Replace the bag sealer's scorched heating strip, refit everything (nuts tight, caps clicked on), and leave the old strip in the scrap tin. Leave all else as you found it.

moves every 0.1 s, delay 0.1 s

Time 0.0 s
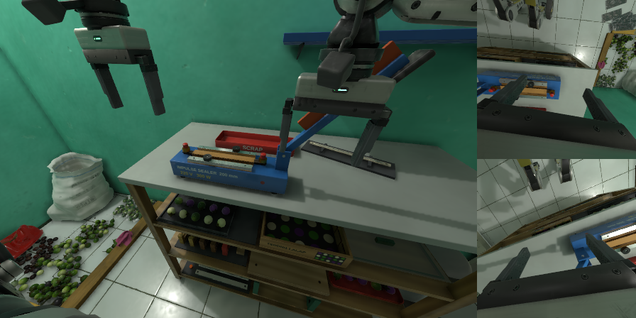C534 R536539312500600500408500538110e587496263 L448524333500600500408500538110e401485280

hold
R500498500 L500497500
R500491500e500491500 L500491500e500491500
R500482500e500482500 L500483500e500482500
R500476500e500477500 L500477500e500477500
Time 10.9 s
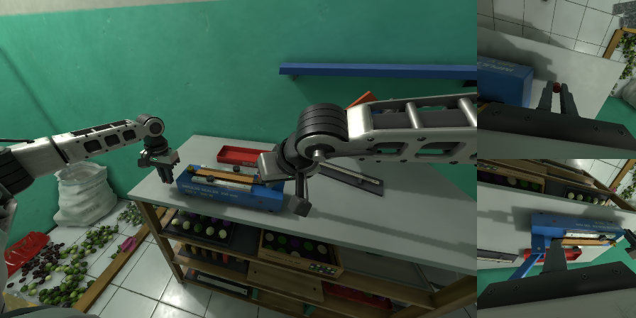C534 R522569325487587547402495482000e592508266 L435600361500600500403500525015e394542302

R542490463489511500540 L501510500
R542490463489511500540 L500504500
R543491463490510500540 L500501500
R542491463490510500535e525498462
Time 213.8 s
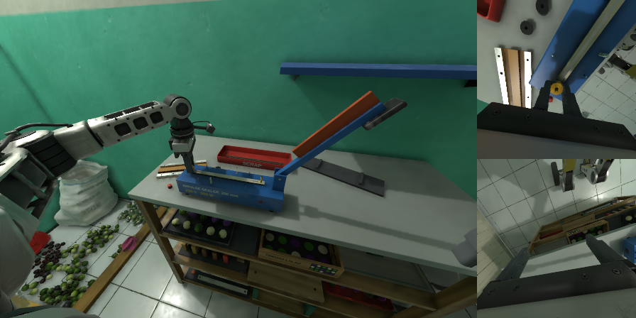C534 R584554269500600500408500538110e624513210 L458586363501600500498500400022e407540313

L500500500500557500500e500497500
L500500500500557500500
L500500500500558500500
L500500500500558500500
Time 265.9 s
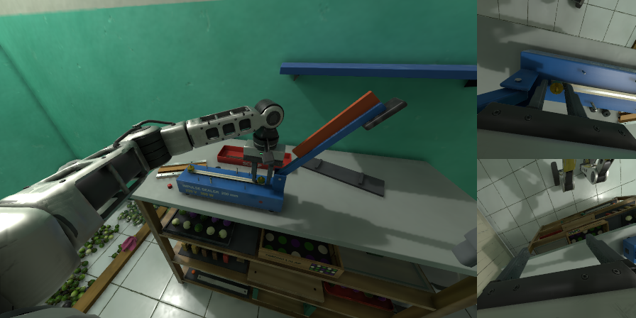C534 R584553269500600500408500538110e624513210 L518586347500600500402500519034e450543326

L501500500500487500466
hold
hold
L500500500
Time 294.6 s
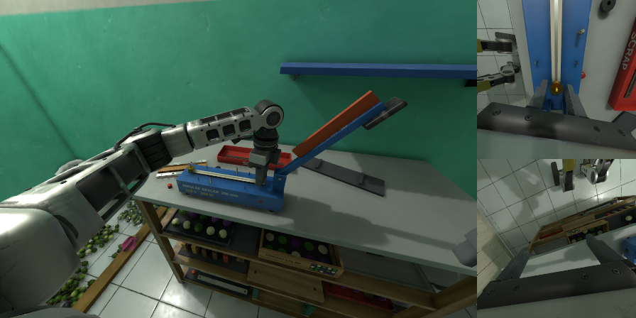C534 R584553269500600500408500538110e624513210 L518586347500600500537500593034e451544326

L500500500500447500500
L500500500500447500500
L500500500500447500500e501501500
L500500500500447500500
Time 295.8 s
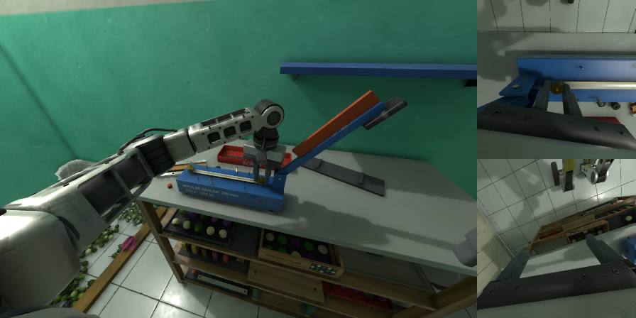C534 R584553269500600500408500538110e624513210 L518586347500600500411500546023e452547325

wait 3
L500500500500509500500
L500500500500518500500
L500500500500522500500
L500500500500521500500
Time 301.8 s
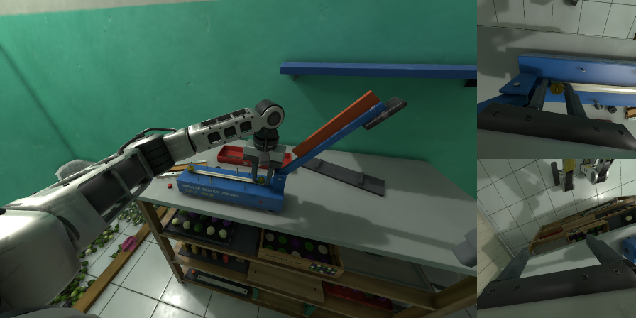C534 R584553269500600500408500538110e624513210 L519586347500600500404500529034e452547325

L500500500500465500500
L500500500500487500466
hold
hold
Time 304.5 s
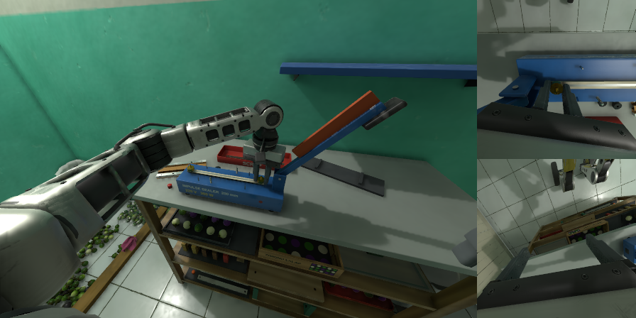C534 R584553269500600500408500538110e623513210 L518586347500600500412500547023e450544326

L499500500500547501500
L499500500500557500500
L499500500500557500500
L499500500500556500500
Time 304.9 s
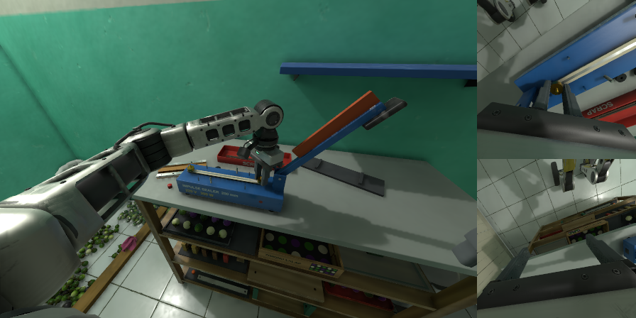C534 R584553269500600500408500538110e624513210 L518586347500600500457500591023e450544326

L500500500500557500500e500494501
L500500500500558500500
L500500500500557500500
L501500499500556500500
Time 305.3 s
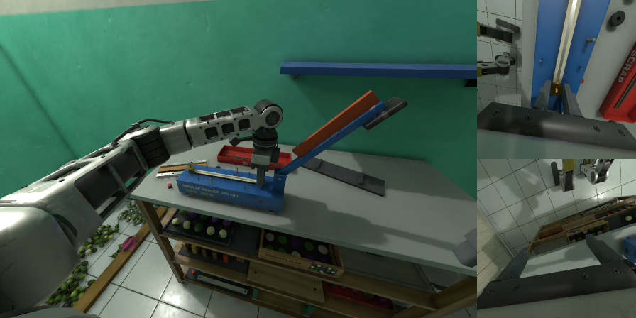C534 R584553269500600500408500538110e624513210 L518586347500600500538500593024e450542326

L501500499500557500500
L500500498500557500500e498496500
L500499499500557500500
L499499499500557500500
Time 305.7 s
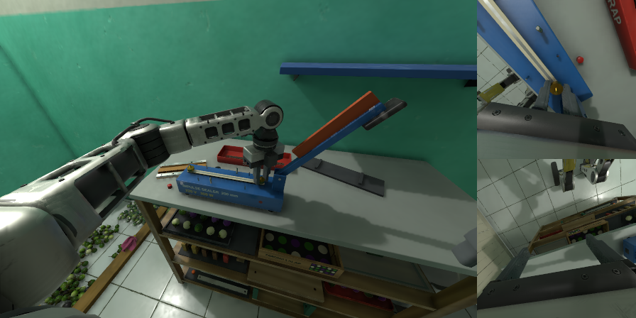C534 R584554269500600500408500538110e623513210 L518586347500600500593500536024e450542326

L499500499500557500500
L499500500500557500500
L499500500500553501500e498495500
L499500500500534501500
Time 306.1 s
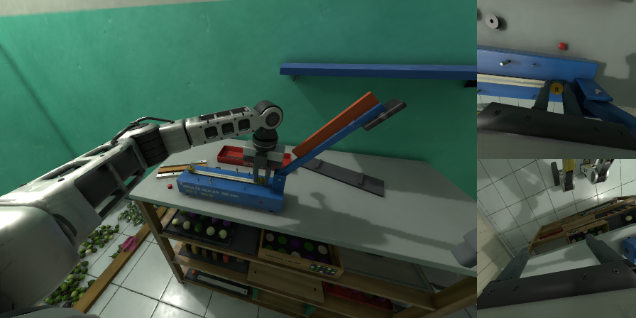C534 R584554269500600500408500538110e624513210 L518586347500600500590500456024e450541326

L499500500500514500500
hold
hold
L499500500500500500510
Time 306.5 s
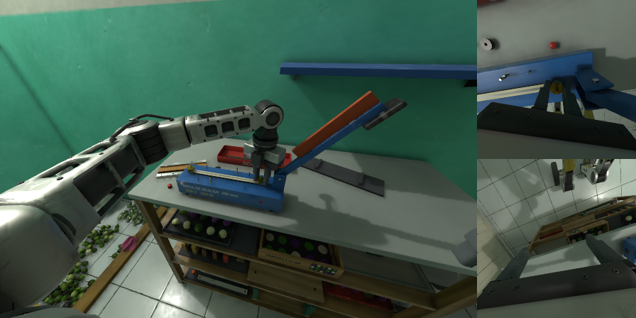C534 R584554269500600500408500538110e624513210 L518586347500600500579500439024e450539326

hold
hold
hold
L501500500500497500500
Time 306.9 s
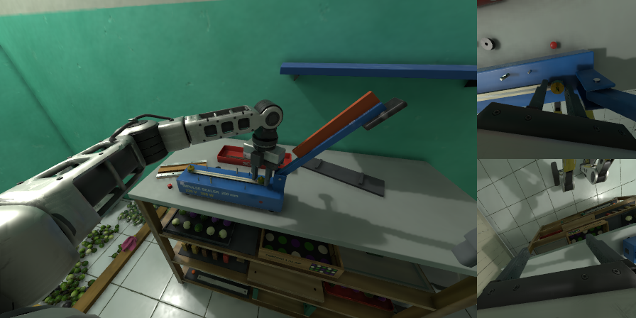C534 R584554269500600500408500538110e624513210 L518586347500600500579500439034e449539326

L500500500500476500500
L500500500500454500500
L500500500500443500500
L500500500500441500500
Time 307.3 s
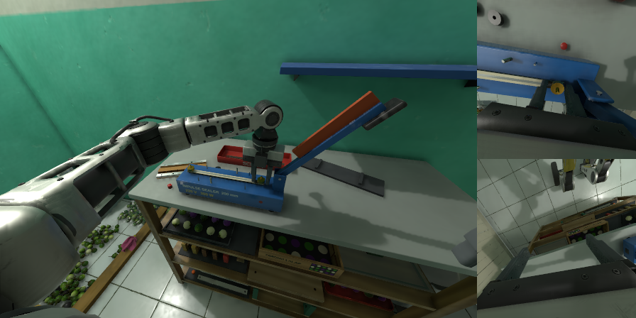C534 R584554269500600500408500538110e624513210 L518586347500600500598500479034e450540326

L500500500500441500500e500501500
L500500500500441500500
L500499500500441500500
L500500500500441500500
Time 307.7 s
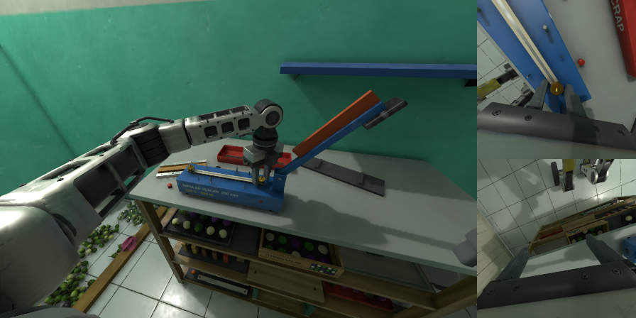C534 R584553269500600500408500538110e624513210 L518586347500600500579500561034e450541326

L500500500500441500500e501501500
L500500500500441500500
L500500500500441500500
L500501500499441500500
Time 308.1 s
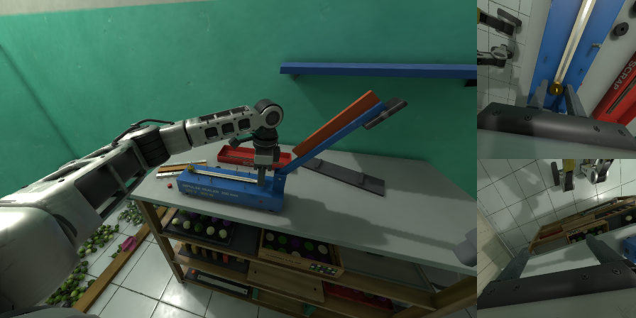C534 R584553269500600500408500538110e624513210 L518586347500600501504499600034e450542326

L500500500500441500500e502501500
L501500500500441500500
L501500500500441500500
L500501500500440500500
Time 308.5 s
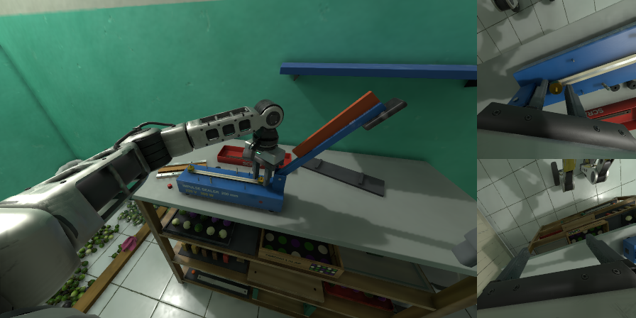C534 R584553269500600500408500538110e624513210 L518586347500600500426500567034e451544326

L500500500500440500500
L499500499500445500500e500502500
L500500500500465500500
L500499500500487500466
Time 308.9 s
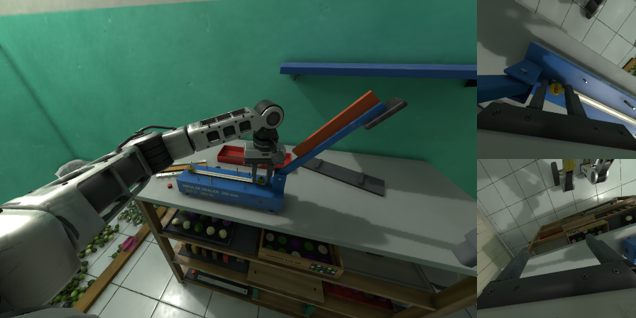C534 R584553269500600500408500538110e624513210 L518586347500600500400500493034e451546325

hold
L500500500
L499500500
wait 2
L499500500500509500500
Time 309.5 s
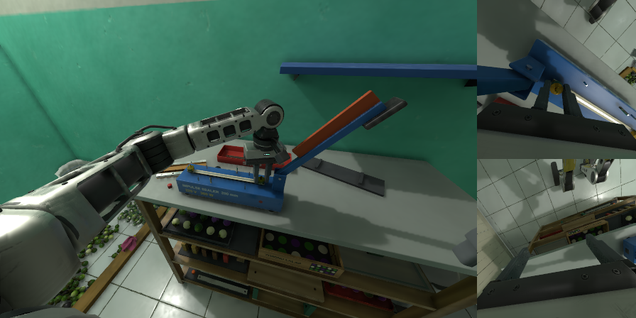C534 R584553269500600500408500538110e623513210 L518586347500600500401500487024e451545325

L499500500500518500500
L499500500500522500500
L499500500500521500500
L499500500500514500500
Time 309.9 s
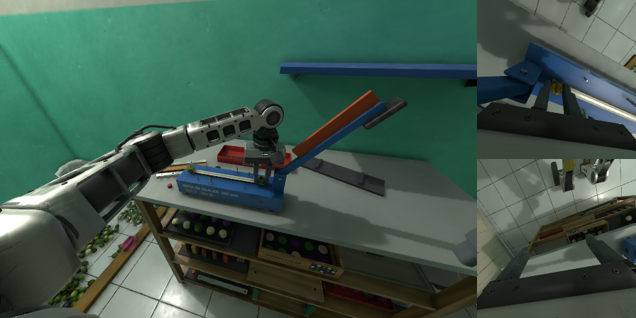C534 R584553269500600500408500538110e623513210 L518586347500600500400500507024e451545325

hold
hold
L499500500500509501500
L499500500500517501500
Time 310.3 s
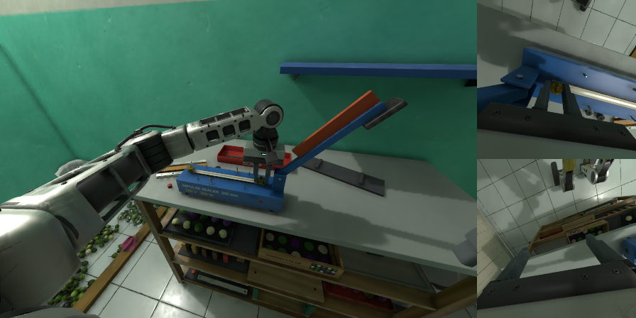C534 R584553269500600500408500538110e623513210 L518586347500600500402500519023e451545325

L499500500500521500500
L499500500500521500500
L499500499500515500500
hold
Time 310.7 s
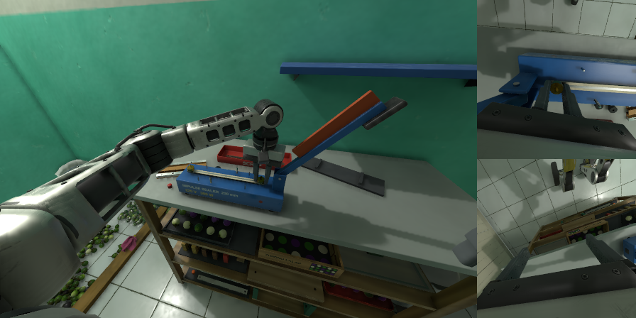C534 R584553269500600500408500538110e623513210 L518586347500600500410500543023e451545326

L499500500
hold
L499500500500506501500
L499500500500525501500
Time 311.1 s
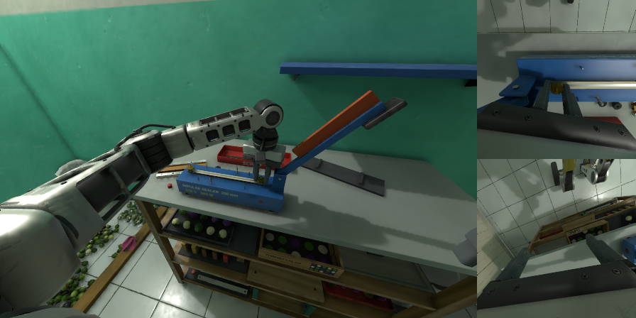C534 R584553269500600500408500538110e623513210 L518586347501600500412500547023e451545326

L499500500500545500500e498494501
L499500500500555500500
L499500500500556500500
L500500501500556500500
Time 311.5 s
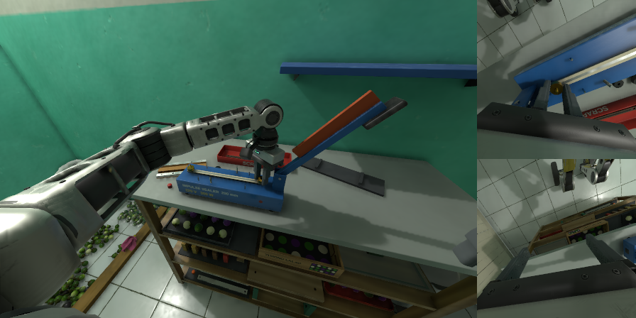C534 R584553269500600500408500538110e624513210 L518586347500600500449500586023e450543326

L500500500501557500500
L500500500501557500500
L500500500500557500500e500493501
L501500499500556500500
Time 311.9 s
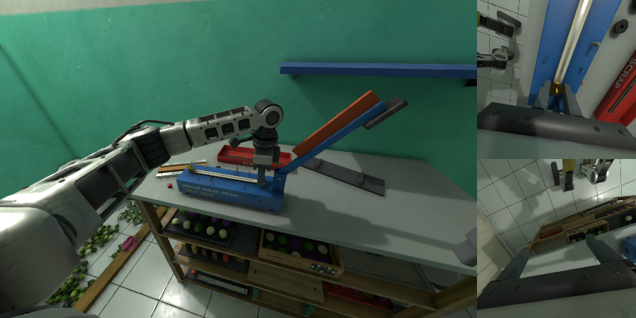C534 R584553269500600500408500538110e624513210 L518586347500600500528500596023e450542326

L500500499500557500500
L500500499500557500500
L499500499500557500500
L499500499500557500500
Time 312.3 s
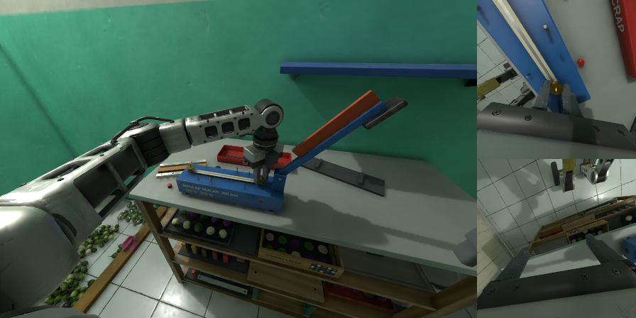C534 R584553269500600500408500538110e623513210 L518586347500600500589500545023e450541326

L499500500500557501500e499495500
L499500500500557501500
L499500500500553500500
L499500500500534500500
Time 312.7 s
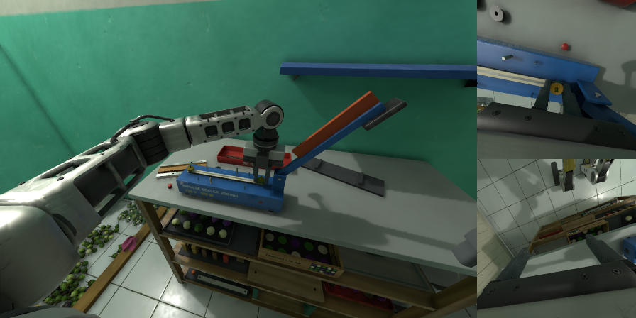C534 R584554269500600500408500538110e624513210 L518586347500600500594500465023e450540326

hold
hold
L499500500500501500500
L499500500500501500510
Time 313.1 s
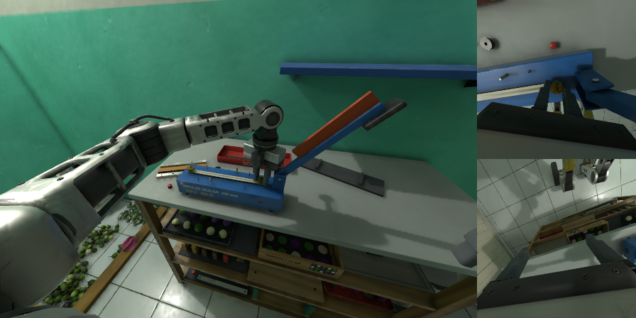C534 R584554269500600500408500538110e624513210 L518586347500600500579500439024e450540326

hold
hold
hold
L501500500500496500500
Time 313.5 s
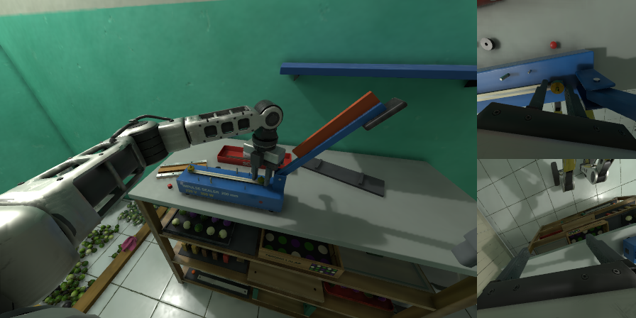C534 R584554269500600500408500538110e624513210 L518586347500600500579500438034e449540326

L501500501500476500500
L500500500500454500500
L500500500500443500500e500501500
L500500500500441500500
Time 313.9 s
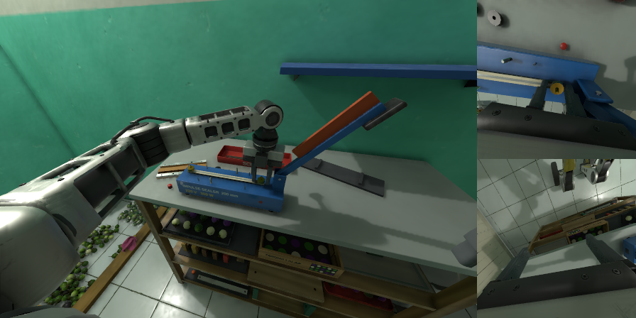C534 R584554269500600500408500538110e624513210 L518586347500600500598500479034e450541326

L500500500500441500500
L500500500500441500500
L500500500500441500500e500500500
L500500500500441500500
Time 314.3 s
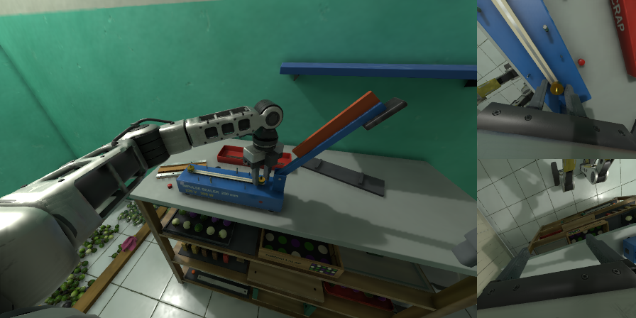C534 R584553269500600500408500538110e624513210 L518586347500600500579500561034e450542326

L500500500500441500500
L500500500500441500500
L500500500500441500500
L500500499500441500500e501501500
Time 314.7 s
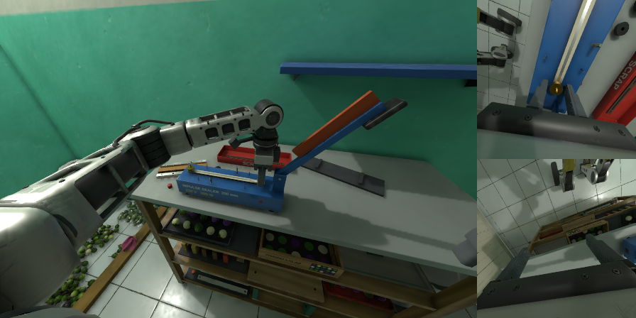C534 R584553269500600500408500538110e624513210 L518586347500600500504500600034e450542326

L500500500500441500500
L500500500500441500500
L500501500499441500500
L500500500500441500500
